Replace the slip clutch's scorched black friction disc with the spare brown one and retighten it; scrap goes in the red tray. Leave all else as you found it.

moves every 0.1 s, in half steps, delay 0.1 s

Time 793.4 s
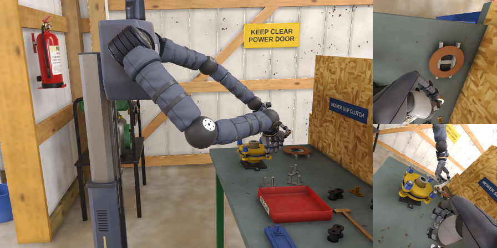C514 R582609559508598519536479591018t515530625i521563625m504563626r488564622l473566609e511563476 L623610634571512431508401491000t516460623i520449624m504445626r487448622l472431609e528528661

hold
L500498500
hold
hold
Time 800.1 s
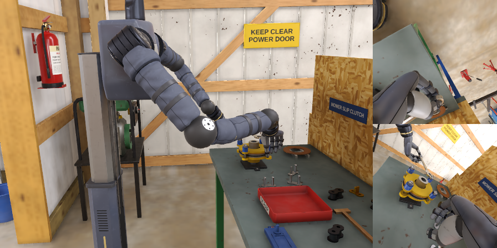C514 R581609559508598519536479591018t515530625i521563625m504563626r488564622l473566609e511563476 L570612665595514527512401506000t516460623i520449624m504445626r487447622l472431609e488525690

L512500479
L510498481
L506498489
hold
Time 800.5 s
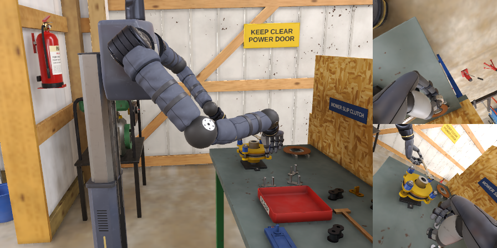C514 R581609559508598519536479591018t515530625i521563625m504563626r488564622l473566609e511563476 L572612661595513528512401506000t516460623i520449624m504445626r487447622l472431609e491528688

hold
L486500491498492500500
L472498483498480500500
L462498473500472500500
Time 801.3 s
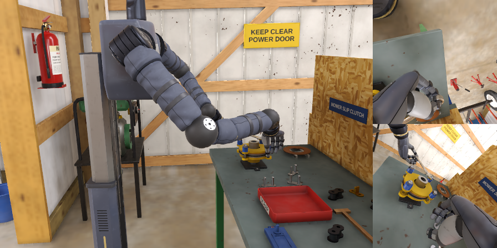C514 R582609560508598519536479591018t515530625i521563625m504563625r488564622l473566609e511563476 L564613657585514551510401509000t516461623i520449624m504445626r487447622l472431609e494535684

L454498444500462500500
L462500445500462498500
L469500447500464498500e531546451
L476500456500470498500
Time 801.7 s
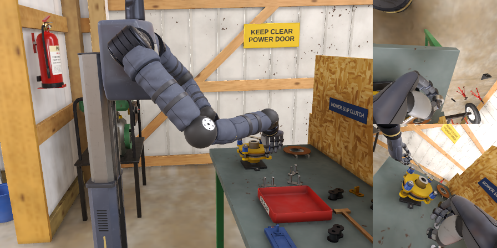C514 R581609559508598519536479591018t515530625i521563625m504563626r488564622l473566609e511563476 L553613647567514573508401512000t516460623i520449624m504445626r487447622l472431609e499545676

L482500465500478498500
L492498479500488500500
L499498494
hold
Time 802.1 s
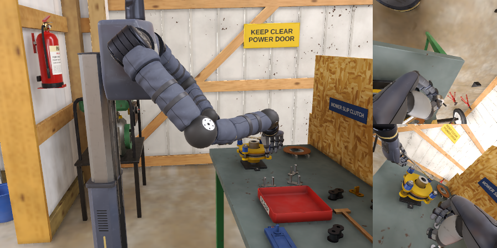C514 R581609559508598519536479591018t515530625i521563625m504563626r488564622l473566609e511563476 L548612640554514583506401512000t516460623i520449624m504445626r487447622l472431609e503551669

hold
L501500506500504498500
L498500511500506498500
L484498513
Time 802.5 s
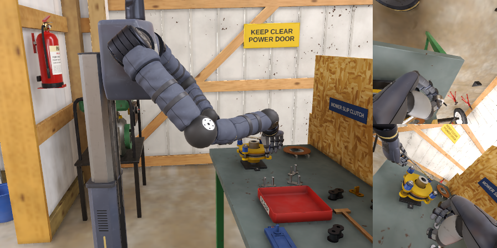C514 R582609559508598519536479591018t515530625i521563625m504563626r488564622l473566609e511563476 L548613641556513582506401512000t516460623i520449624m504445626r487447622l472431609e503551669

L472494512
L471484510
L477474507
L488482502
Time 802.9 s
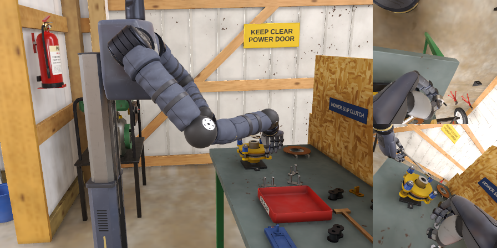C514 R581609559508598519536479591018t515530625i521563625m504563626r488564622l473566609e511563476 L543610643557513581506401512000t516460623i520449624m504445626r487447622l472431609e500549673

L496494501
L500498500
hold
L500498500500502500500
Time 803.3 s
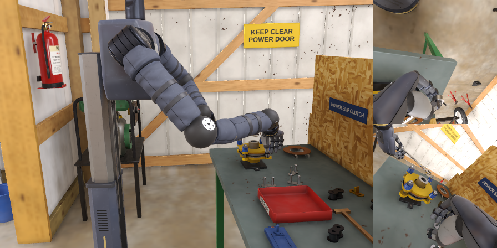C514 R582609559508598519536479591018t515530625i521563625m504563625r488564622l473566609e511563476 L542609643556513581506401512000t516460623i520449624m504445626r487447622l472431609e499548674

L496492501500508500500
L495486503502516502500
L493490504502526502500
L493496504500532500500
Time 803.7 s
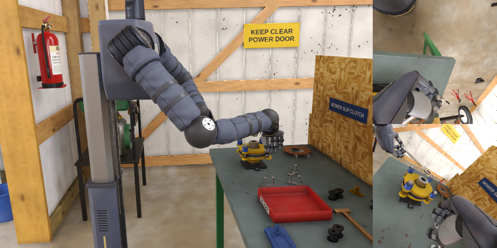C514 R582609559508598519536479591018t515530625i521563625m504563625r488564622l473566609e511563476 L542607643563513576508401510000t516460623i520449624m504445626r487447622l472431609e498546676

L495500503500536500500
L498500500500536500500
L502498498498536498500
L503498495498536498500
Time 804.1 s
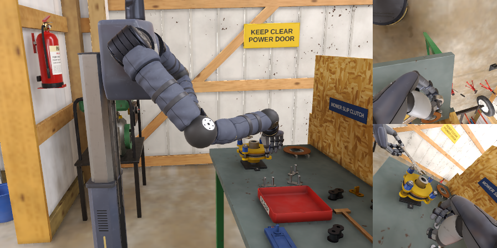C514 R581609559508598519536479591018t515530625i521563625m504563625r488564622l473566609e511563476 L542607643581514557511401508000t516460623i520449624m504445626r487447622l472431609e494540682

L504500491500536500500
L506500489500534500500
L506508491500526500500
L507516492500518500500
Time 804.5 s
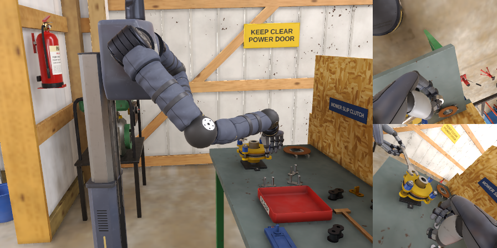C514 R581609559508598519536479591018t515530625i521563625m504563625r488564622l473566609e511563476 L543607641592514536513401505000t516460623i520449624m504445626r487447622l472431609e489535686

L503512495500510500500
L502504498
hold
hold
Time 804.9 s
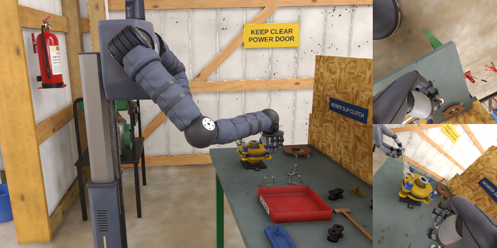C514 R582609559508598519536479591018t515530625i521563625m504563625r488564622l473566609e511563476 L544609639595514528513401504000t516460623i520449624m504445626r487447622l472431609e489534686

L503510493498500498500
L507520486498502498500
L510516481498502498500
L512506481
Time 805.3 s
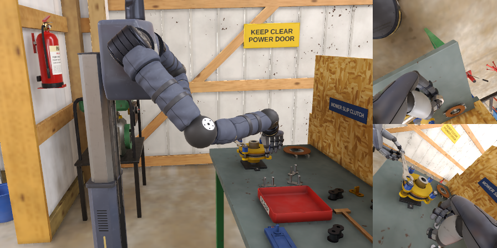C514 R581609559508598519536479591018t515530625i521563625m504563625r488564622l473566609e511563476 L545612637595513527512401504000t516460623i520449624m504445626r487447622l472431609e490536685

L512502481e520510488
L510500481
L508498488
hold
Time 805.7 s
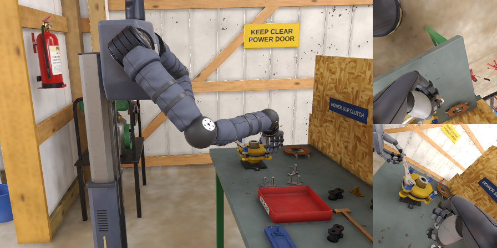C514 R582609559508598519536479591018t515530625i521563625m504563625r488564622l473566609e511563476 L548613633595513527512401505000t516460623i520449624m504445626r487447622l472431609e493539683

hold
hold
L486500491500490500500
L472500481500480500500
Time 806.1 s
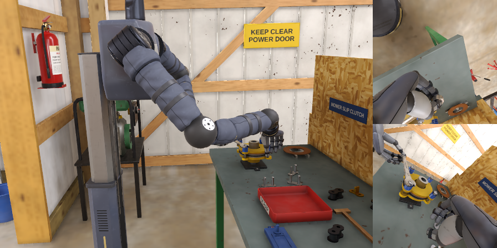C514 R581609559508598519536479591018t515530625i521563625m504563625r488564622l473566609e511563476 L548612633595513528512401505000t516460623i520449624m504445626r487447622l472431609e494539682

L462498473498472500500
L449500464498466500500
L441500453500464498500
L440498447498464498500
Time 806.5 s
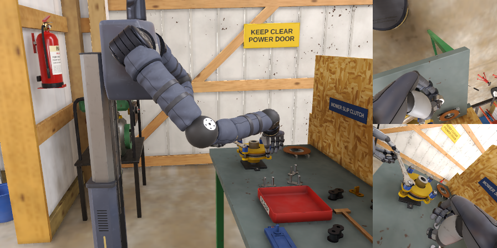C514 R582609560508598519536480591018t515530625i521563625m504563626r488564622l473566609e511563476 L541613630587513548511401507000t516461623i520449624m504445626r487448622l472431609e496547676

L445498444498462500500
L454500446500464500500
L469500458500472500500
L484500471500482498500
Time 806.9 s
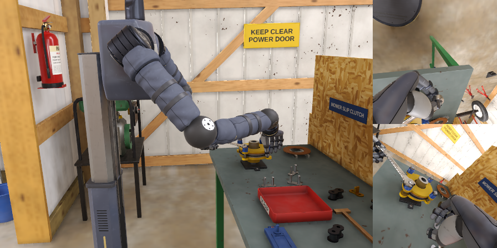C514 R581609559508598519536479591018t515530625i521563625m504563625r488564622l473566609e511563476 L529613620571513569509401510000t517460623i520449624m504445626r487447622l472431609e497561664

L492500471496488499500e487530468
L498500451491494498500l501493500e430558457
L499498457493492497500e364578445
L494496489504484499500t495477489m500509496e344568439
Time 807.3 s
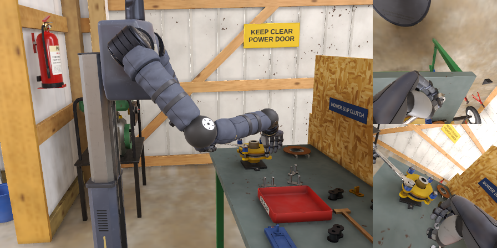C514 R581609560508598519536479591018t515530625i521563625m504563626r488564622l473566609e511563476 L527613615565515574508401513000t521459623i521449624m504446626r487447622l472429610e490570656

L491498496506480501500e393544437
L487500486504482501500m501508496r502509496e446526446
Le479512470
L498500500500498498500
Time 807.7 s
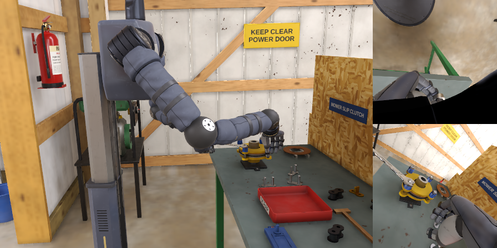C514 R582609558508598520536479591018t515530625i521563625m504563626r488564622l473566609e511563476 L524612611555513583507401512000t520459622i521449624m504446626r487447622l473424610e467581643

hold
hold
L497502507500502500500
L495500513500506500500e480496512
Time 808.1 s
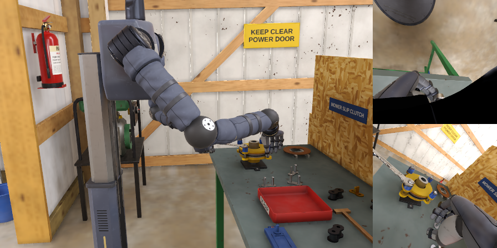C514 R582609559508598519536479591018t515530625i521563625m504563625r488564622l473566609e511563476 L524612612555513583506401512000t519459622i521449624m504446626r488447622l473424610e467581642

L483500516e461496508
L470496514e451496502
L469484510e451496498
L475474507e458498494
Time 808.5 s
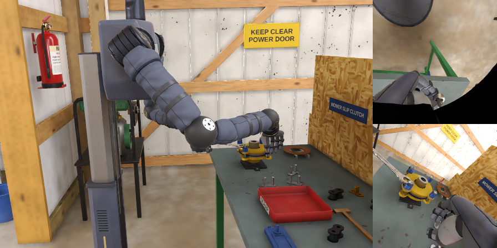C514 R582609559508598519536479591018t515530625i521563625m504563625r488564622l473566609e511563476 L521612614557513581507401512000t519459622i521449624m504446626r488447622l473424610e460580643

L488480502e474500495
hold
hold
L500500500
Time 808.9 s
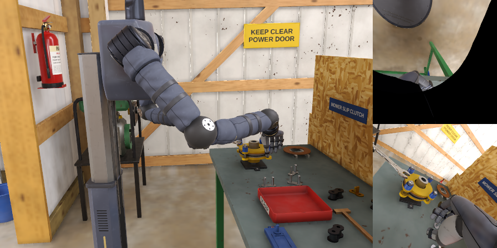C514 R581609559508598519536479591018t515530625i521563625m504563625r488564622l473566609e511563476 L518609615557513581507401512000t520459622i521449624m504446626r488446623l473424610e454580642

hold
L498500500500500498500
L509496506502504498500e495498503
L529488521505512497500e485494507
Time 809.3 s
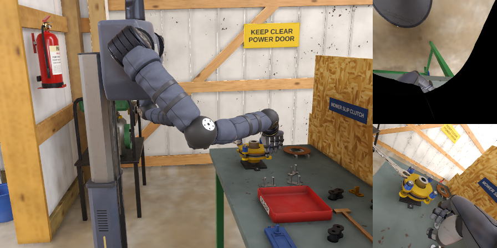C514 R581609559508598519536479591018t515530625i521563625m504563625r488564622l473566609e511563476 L518609616557513581506401511000t520459622i521449624m504446626r488446623l473424610e454580642

L551486536505520495500e484490520
L568494551504528497500e502480547
L580498559502532498500
L584498562500534498500
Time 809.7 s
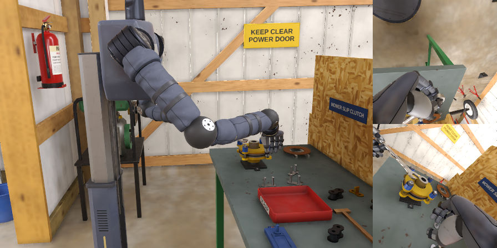C514 R581609559508598519536479591018t515530625i521563625m504563625r488564622l473566609e511563476 L531607624570509571506400507000t520459622i521449624m504446626r488446623l473424610e452578648

L583498564500536500500
L579498567500538500500
L574498568498538500500
L564500570498538500500
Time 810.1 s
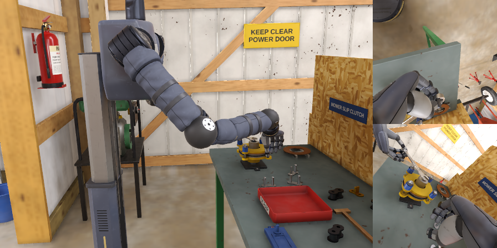C514 R582609559508598519536479591018t515530625i521563625m504563626r488564622l473566609e511563476 L548607636585508552507400505000t520459622i521449624m504446626r488446623l473424610e460567666

L554500574500538500500
L545500577500538500500
L534500577498538500500
L522500577498538500500
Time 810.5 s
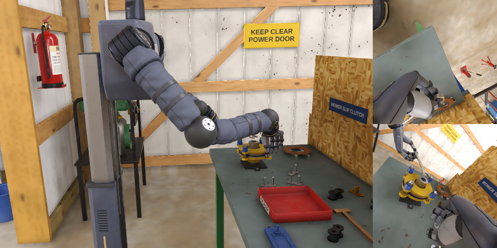C514 R582609559508598519536479591018t515530625i521563625m504563625r488564622l473566609e511563476 L562607653597509523508400502000t520459622i521449624m504446626r488446623l473424610e464547684

L512510579498536500500
L504530579500536500500
L493552575500538500500
L486570572498536500500
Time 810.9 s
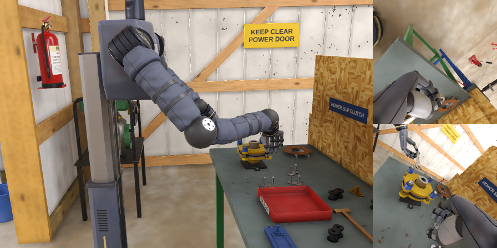C514 R582609559508598519536479591018t515530625i521563625m504563625r488564622l473566609e511563476 L564611669600509495509400499000t520459622i521449624m504446626r488446623l473424610e465530692

L480580570498534500500
L477582566500532500500e482576463
L477578554500526500500e504570462
L487566533498518500500e517562464
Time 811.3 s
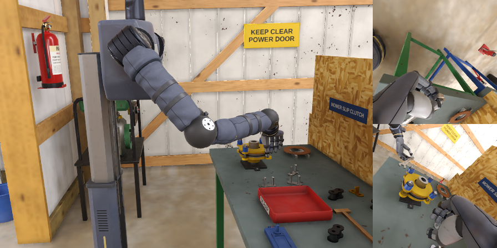C514 R581608559508598519536479591018t515530625i521563625m504563625r488564622l473566609e511563476 L560628683595509470508400497000t520459622i521449624m504446626r488446623l473424610e459542686

L491554516498510502500e520548469
L497536505e516532478
L498520500498500500500
hold
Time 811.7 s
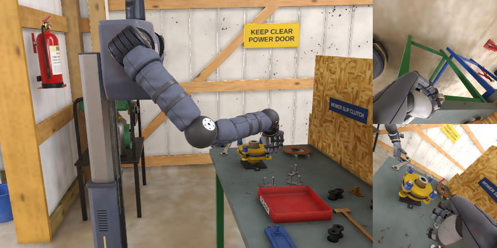C514 R582609559508598519536479591018t515530625i521563625m504563626r488564622l473566609e511563476 L558638687593509464508400497000t520459622i521449624m504446626r488446623l473424610e463553679

L500500500
L500500500500500502500
hold
hold
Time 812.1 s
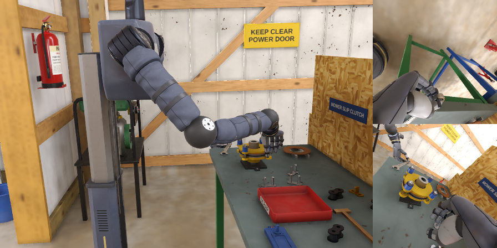C514 R581609559508598519536479591018t515530625i521563625m504563625r488564622l473566609e511563476 L558640686593509464509400498000t520459622i521449624m504446626r488447623l473424610e463554679

hold
Lt497483493i499508497m500506497r501507497
Lt499495498i500502499m500502499r500502499
Lt500502500i500498500m500499500r500499500l500499500
Lt500503500i501497500m501498500r500498500l500497500
Lt500504500i500496500m500497500r500497500l500496500
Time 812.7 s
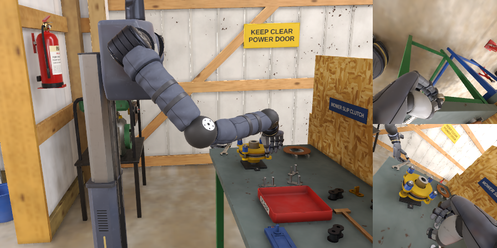C514 R581609559508598519536479591018t515530625i521563625m504563625r488564622l473566609e511563476 L558639686593509464509400498000t520460623i521448624m504445626r488446623l473424610e464554679

Lt500505500i500495500m500496499r500496500l500495500
Lt497512501i500490501m500488499r500490499l500492500
Lt496510501i500490501m500490499r500492499l500495500
Lt496506501m500494500r500492499l500500499
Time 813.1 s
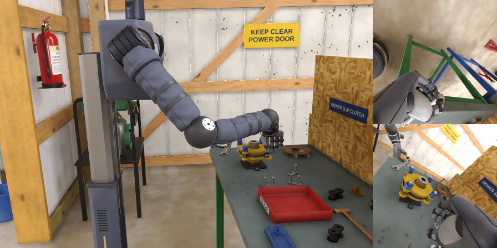C514 R581609559508598519536479591018t515530625i521563625m504563625r488564622l473566609e511563476 L558639686593509464509400498016t519469623i521439625m504436625r488439622l472415610e464554679

Ll500504500
Lt499500501l499503500
Ll500506500
Ll500506500
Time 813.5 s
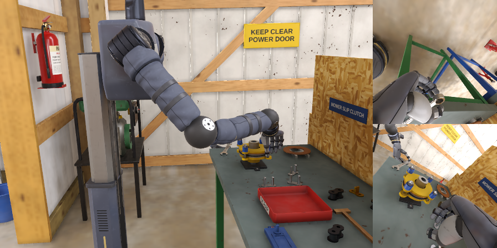C514 R581609559508598519536479591018t515530625i521563625m504563625r488564622l473566609e511563476 L558639686593509464509400498024t516473624i521434625m504433625r488433621l472418609e464554679

Ll500507500
Ll500507500
Ll500507500
hold
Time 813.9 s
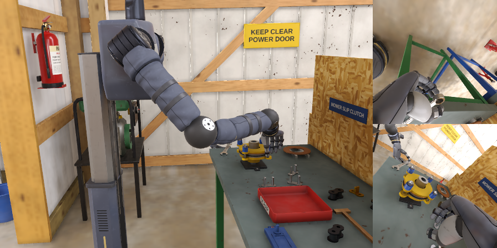C514 R581609559508598519536479591018t515530625i521563625m504563626r488564622l473566609e511563476 L558639686593509464509400498024t516473624i521434625m504433625r488433621l472427609e464554679

L500500500
hold
L500500500
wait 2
R499474504498502500500 L477496509t500497499m500501499r500504500l500504500
R495452513496506503500 L458492515498496500500t500488497i500505499m500504499
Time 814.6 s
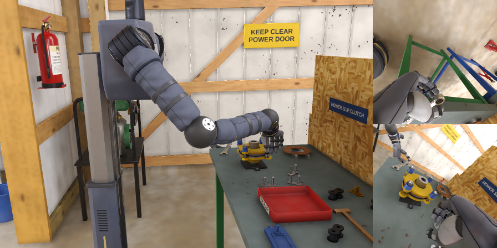C514 R581609559508598519536479591018t515530625i521563625m504563626r488564622l473566609e511563476 L558640687593509464509400498024t516473624i521434625m504433625r488433621l472431609e464554679

R479460545493514506500 L456480503491488504500t500497499i500501500m500501500r500503500
R463482579488524509500 L466466483483480508500t501489497i500506499m500503499
R461492596484530510500 L480460472477474509500t499504502i500500501m500501501
R463496598484532510500 L489460468475472509500t500497500i500502500m500502500
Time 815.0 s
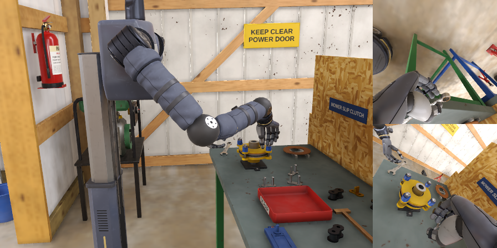C514 R578602566506599515544484589018t515530625i521563625m504563625r488564622l473566609e514563481 L551636687595510469511401503015t516466623i521437625m504436625r488436621l472435609e455547683

R467510587485530507500 L493462467478472511500t499506502i500498501m500500501
R472524569487524507500 L495464466478474511500
R481538539493514504500 L497466466477474509500
R494544511 L501466467477474509500
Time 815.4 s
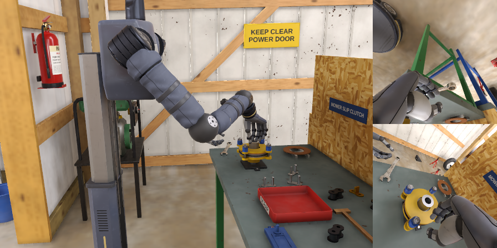C514 R570603585501600502563498578018t515530625i521563625m504563625r488564622l473566609e514566499 L548628681598514488517404523014t515466624i521438625m504437625r488436621l472435609e452536688

R500532498 L505468464477472509500t500501500
L509470463475472509500
L509474465475474509500
L511476467478474511500
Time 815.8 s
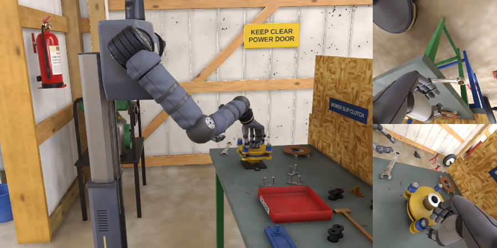C514 R569610588500600500566500575018t515530625i521563625m504563625r488564622l473566609e512567501 L549620674597521508516412546017t515469624i521437625m504437625r488436621l472435609e454530691

L514478469478474511500
L516478468477472509500
L515480466477472509500
L515480466478474511500
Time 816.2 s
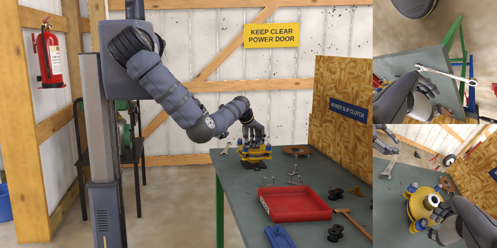C514 R569610588500600500566500575018t515530625i521563625m504563625r488564622l473566609e512567501 L551616668593530521512422561018t515469624i521437625m504437625r488436621l472435609e458526693

L518480470478474511500
L518482470475472509500
L520482469475472509500
L520482469478474511500
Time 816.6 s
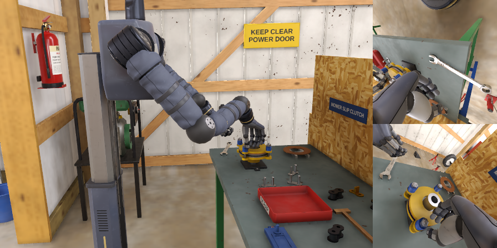C514 R569610588500600500566500575018t515530625i521563625m504563625r488564622l473566609e512567501 L555613661584542534503434575018t515469624i521437625m504437625r488436621l472435609e462527693

L520482469478474511500e509526492
L520484467477474509500e506532489
L520484469477472509500e510532488
L521482471478472511500e512532487
